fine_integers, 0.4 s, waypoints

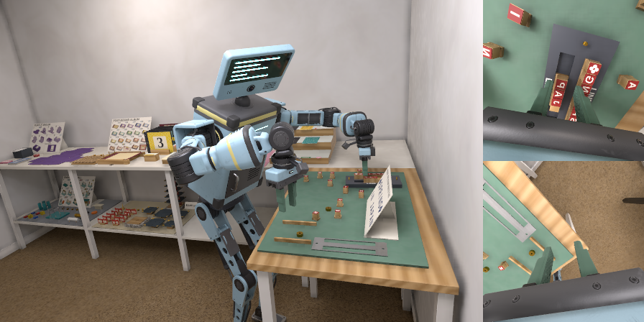R 541 -374 214, 0 1 -100, -14 -99 -1, 36. L 502 330 78, 2 0 -100, -39 92 -1, 35. Base. Camera 1054 -1118 633, -64 71 -29, 76 64 -11
54066,-37350,21418,-31279,2198,14,3579,50247,33030,7782,-6272,30564,-114,3486,0,0,0

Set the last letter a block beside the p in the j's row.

54036,-37343,21416,-31279,2198,12,3579,45295,41107,9345,-7829,30322,-140,3577,4,2,0
